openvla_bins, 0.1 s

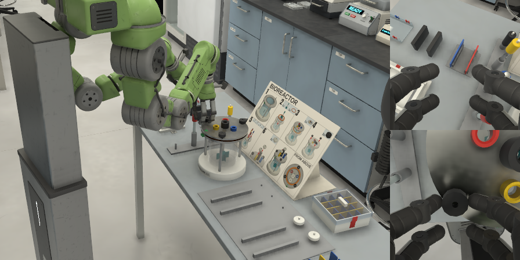R 30 -45 1805, -4 88 48, 40 46 -80, 25, tips 18 -20 147, 18 21 147, -18 19 147, -18 -19 147. L -25 -179 1927, 40 42 81, 76 34 -55, 32, tips 18 24 147, 18 -24 147, -18 -25 147, -18 24 147. Base. Camera 1033, 3 -87 -49

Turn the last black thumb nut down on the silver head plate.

127 128 130 128 153 140 17 128 128 128 128 128 128 128 127 127 128 129 127 128 128 128 128 128 128 65 128 128 128 128 128 128 128 128 128 128 128 128 128 128 128
